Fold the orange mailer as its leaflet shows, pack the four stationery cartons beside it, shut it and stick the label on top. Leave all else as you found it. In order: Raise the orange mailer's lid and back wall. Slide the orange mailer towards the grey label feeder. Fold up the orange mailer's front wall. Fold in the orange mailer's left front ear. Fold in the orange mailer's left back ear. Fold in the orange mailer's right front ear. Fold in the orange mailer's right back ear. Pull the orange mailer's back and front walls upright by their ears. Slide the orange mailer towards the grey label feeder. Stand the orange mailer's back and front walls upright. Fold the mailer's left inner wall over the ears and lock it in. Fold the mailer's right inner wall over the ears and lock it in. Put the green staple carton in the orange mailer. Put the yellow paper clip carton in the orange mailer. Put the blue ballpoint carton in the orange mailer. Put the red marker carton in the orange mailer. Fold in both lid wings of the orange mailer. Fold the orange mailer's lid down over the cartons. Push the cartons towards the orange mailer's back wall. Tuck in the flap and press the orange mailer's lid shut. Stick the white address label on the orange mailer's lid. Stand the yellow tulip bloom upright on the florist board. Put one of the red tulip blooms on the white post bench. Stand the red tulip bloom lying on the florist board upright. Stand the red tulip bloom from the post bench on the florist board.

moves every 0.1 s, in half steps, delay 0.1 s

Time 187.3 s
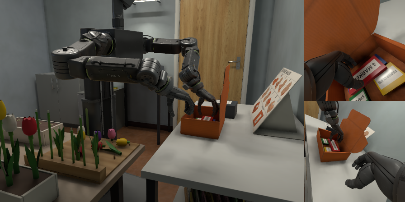C513 R524552442512597522594483528040t513513605i518566605m503566605r489566602l477568591e426508443 L563569499500600500408500539046t512491605i518433605m503432605r489433602l477435592e552493578

L477456512t500497500i500504500m500504500r500504500
L488478508t500496500
Li500503500m500502500
Lt500498500i500501500
hold
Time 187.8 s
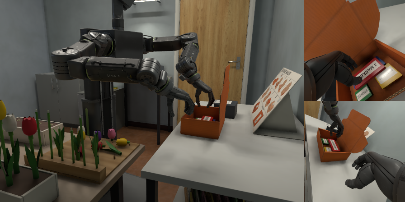C513 R524552442511597522594483528040t513513605i518566605m503566605r489566602l477568591e426509443 L559560500500600500408500539026t512480605i518442605m503441605r489441602l477440592e552487579

hold
Le506530507
Le507556514
Le507572523
L500500504e503576519
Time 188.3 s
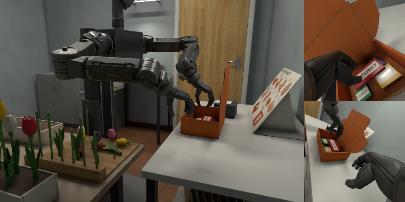C513 R524552442512597522594482528040t513513605i518566605m503566605r489566602l477568591e426508443 L559559500500600500408500539025t513480605i518442605m503442605r489441602l477440592e553491581

Le500556511
hold
hold
hold
hold
R546490500512526507500t500505500i500495500m500495500r500495500l500494500 L516484542486502507500e520490559
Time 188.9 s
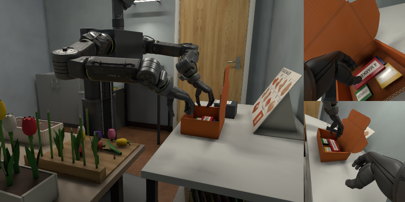C513 R524552442512597522594483528040t513513605i518566605m503566605r489566602l477568591e426508443 L559560500500600500408500539025t513480605i518442605m503442605r489441602l477440592e553501583

R593482497526552516500 L531470584474506515500e534486622
R626476492539570520500t500505500i500495500m500495500l500494500 L541464614468512519500e533488672
R635474492542576519500t500501500i500499500m501500500r500496500 L541466625468518519500e517490680
R633476506538574517500t500508498i500496499m500498499 L541470625471522516500
R625480524534566513500t500502500i500498500m500498500r500499500 L540474623475522513500
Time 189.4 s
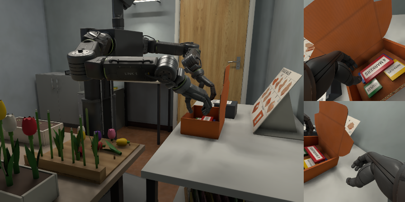C513 R543549441512592537599491490030t513518605i518560605m503561605r490561602l477561591e442509444 L565555516490598484411498545025t513480605i518442605m503442605r489441602l477440592e559499609

R592486540521544507500t500506499i500497500m500498500r500499500 L547478621475518511500
R558492547510524502500t501515496i499492498m500496499 L554484620478514510500
R531496549t500501500i500499500m500500501 L568486609478506510500e459488609
R522498549t499494502i500502501m500500501 L582488593481500509500e466488577
R518498547t499490502 L599488559483492510500e486486531
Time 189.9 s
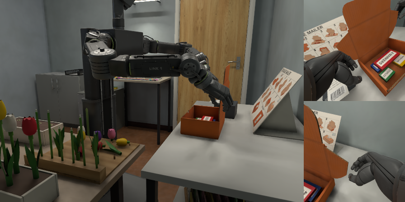C513 R561546447519587546592502460013t513530602i517554604m503558604r490559602l477561591e457509448 L574550539480593470417500556025t513480605i518442605m503442605r489441602l477440592e552497642

R517500545 L608488523487484510500
R510500531 L605482474492478508500
R504500515 L588480438497476507500
L547484427498482504500
L509490436
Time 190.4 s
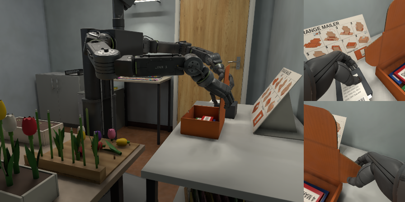C513 R565546457519587546592501460025t512520604i518558606m503559606r490558602l477561591e460509449 L598547544476587457412499547025t513480605i518442605m503442605r489441602l477440592e553495640

L484496447
L475496452
L474498454
L477498457
L482498470
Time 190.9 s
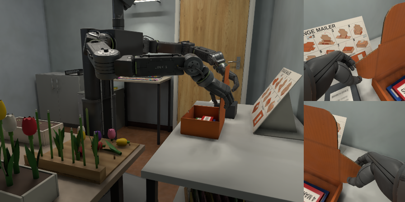C513 R565546457519587546592501460025t512520604i518558606m503559606r490558602l477561591e460509449 L598546532478587456410499543025t513480605i518442605m503442605r489441602l477440592e556496630

L491498485
hold
hold
hold
Rt500504501i500494500m500494500r500496500l500495500 Lt500495500i500505500m500505500r500504500l500505500
hold
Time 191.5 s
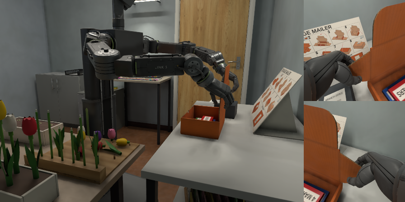C513 R565546456519587546592501460025t512520604i518558606m503559606r490558602l477561591e460509449 L596546528478587456410499543025t513480605i518442605m503442605r489441602l477440592e557496627

R497498501t500505500i500493499m500494499r500496500l500495500 Lt500495500i500505500m500505500r500505500l500505500
Rt500506500i500493500m500494500r500496500l500495500 Lt500495500i500506500m500505500r500505500l500506500
Rt500506500i500494500m500495500r500496500l500495500 Lt500495500i500505500m500505500r500505500l500506500
Rt500505500i500495500m500495500r500496500l500495500 Lt500495500i500506500m500505500r500505500l500506500
Rt500506500i500494500m500494500r500496500l500495500 Lt500495500i500506500m500505500r500505500l501506500
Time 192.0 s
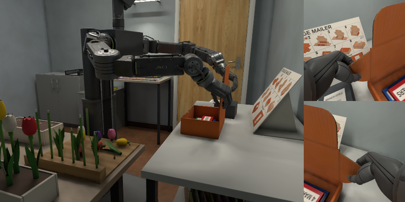C513 R565546456519587546592501460008t513528605i518548606m503549606r490552602l477553592e460509448 L596546528478587456410499543010t513472605i518450606m503450605r489449602l476448592e557496627

Rt500506500i500495500m500495500r500496500l500495500 Lt500495500i500506500m500505500r500505500l501506500
Rt500506500m500495500r500496500l500495500 Lt500498500i500505500m500506500r500505500
Rt500505498i499496498m500499499r500492500l500493500 Lt500495498i500503498m500501499r500507500l500504500
Rt501512495i499493497m500498498r500491500l500493500 Lt501488495i499506497m500501498
Rt502519491i499491496m500496497 L497500501t502480491i499507496m501502497
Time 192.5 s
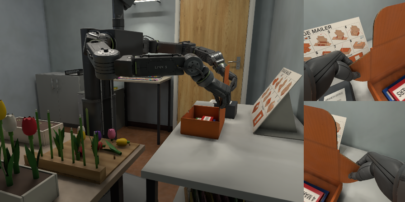C513 R565546456519587546592501460000t512531606i518544606m503544606r489547602l477546592e460509448 L596546528478587456410499543001t513469605i518456606m503456606r489455602l477456592e557496627

Rt503521491r501497499 Li500506497r501503499
Rr501497499 Lt502479492i500508497m500504499r501504498l500503500
Rt502520492m501498499 Lt502480492
Lm500503499
Lt502480492
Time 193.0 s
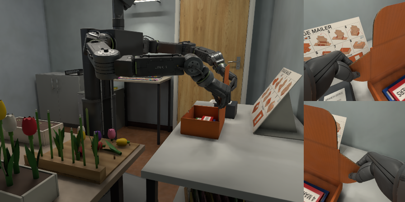C513 R565546456519587546592501460000t513531605i517542605m503543604r489542603l477540592e460509449 L596546528478587456410499543000t513468605i518458605m503457604r489458603l476460592e557496627

hold
R488500503502514495500 L487502505495486498500
R469504510507538484500 L465504511484460493500
R453506518511558470500 L447506516470438489500
R445508526514566463500i499494497r501496498 L439508515461426485500e481572529
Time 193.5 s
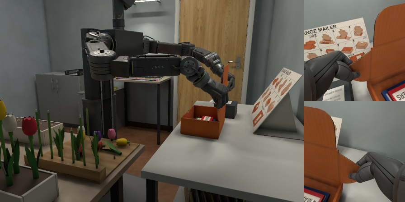C513 R563546457530585544585497448000t513531605i517541605m504543604r489542603l477540592e456510447 L593546529486585450405503530000t513468605i518458605m504458604r489459602l477460592e556498630

R449512528517566457500 L441510509455426482500e482580505
R457514529518564455500 L446512503454428480500e485584480
R466512527517558457500 L452510499456438481500
R477508523513544466500 L464508497465454485500
R484506517509530475500 L476504496474470489500
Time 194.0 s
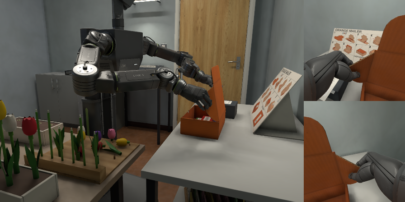C513 R555548462567567530553485416000t512531605i517541605m504542604r490542603l477540592e440523449 L584548531525568431403516480000t513469605i518458605m504458604r489458602l477460592e553514631

R489506515506520481500 L481504494482480492500e486548476
R492506514505518485500 L473498482482488492500e451604476
R492506514505518485500 L481502494485484494500e407656483
R494506515505516485500 L489508506485480494500e402644485
R494506513504514486500 L498510514490480493500i498511495m500501500r500499500e428594486
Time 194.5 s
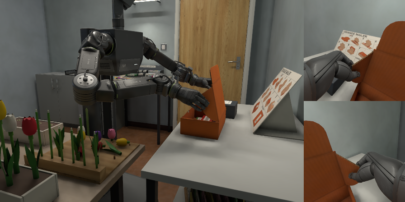C513 R553549464581555519534482408000t512532605i516542605m504542604r490540602l477540592e437533454 L579548528541555427409518462000t513468605i518456606m504458603r490461601l477460592e545532626

hold
L497502503495494498500
R499500502 L497500501i501508496r501502499
Rm500499500r500498499
hold
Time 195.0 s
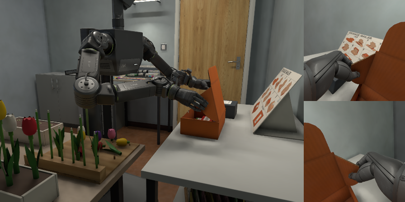C513 R552549465585551515527482406000t512531605i516542605m504542604r490541602l477540592e437536456 L579549530548550429413518454000t513468605i516457605m504457604r490458602l477460592e536544624

R498500504501500498500t501511496i500496499r500499499 L496498500t501489496i499505498r500501500
R497498507502500495500t500501500i500499500m500499500r500499500 L492496499495500496500t500499500i499500500m500501500r499500500e490510498
R494498513503498493500t500499500i500501500m500501500r500501500l500501500 L487496494493502495500t500501500i499499500m500499500r500499500l500499500e482516496
R493502521t500498500i500501500m500502500l500502500 L481500489t500501500i499498501m500498500r500498500l500498500e478522490
R495508526t500498500i499501501m500503500r500503500l500503500 L478506486498502499500t500502499i499498500m500497500r500497500l500497500e476526485
R497512531500496500500t500497500i499502500m500503500r501503500l500503500 L475512482502504501500i499497500m500497500r500496500l500497500e471530481
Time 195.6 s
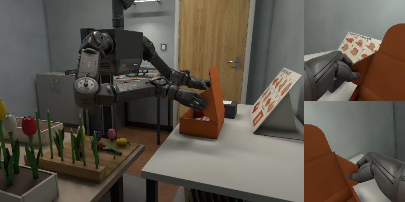C513 R552549467586548516527482405001t512530605i516544606m504544604r489542602l477541592e437537457 L578549529549548427413518453001t513470605i517456606m503456604r490457602l477460592e533546624

R500512535497492503500t500493499i499510499m500508500r500510500l499511501 L475514478504508500500t500507500i499489499m500491501r500490500l499487501e469530480
R503510538495488507500t500489500i501516498m500514501r500514500l499517500 L475510473506512501500t500512500i500482498m500486501r500490500l500483500e468528479
R507508538495486507500t500485500i501520497m500514501r500516500l499518500 L478508471508514501500t500516500i501477494m500485501r500482500l500481500e475524478
R510502537494486508500t500483500i502522495m500519501r500516500l500517500 L482504470510514502500t500517500i502475494m500484501r500481500l500481499e481516479
R509500528492484508500i502519495m500517499r500512501l501516500 L488500477511516500500i503480495m500485500e490510487
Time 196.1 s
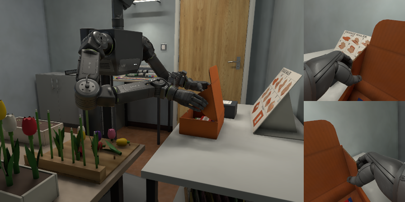C513 R551551474584550520533481408029t512519605i516563605m504558605r490556602l476557592e438539458 L572551524544550426411519459029t513481605i516436604m503442605r490444602l476442593e527552620

R502496514491478511500i502513497m500515499r500511500 L492498492513520499500i502491500m500487500r500491500l501492499e499500508
R495496491487472514500m500509499 L501496512518526499500i500504504m500492499l501496500
R490496469484464517500i501499502 L517496531524534500500i499510505
R491490452480456522500i501494503m500499500 L532488542530544500500i499512504m500502500l500498500
R494476440476444531500i501492504m500494501 L539478550537556505500i499511502m500505501
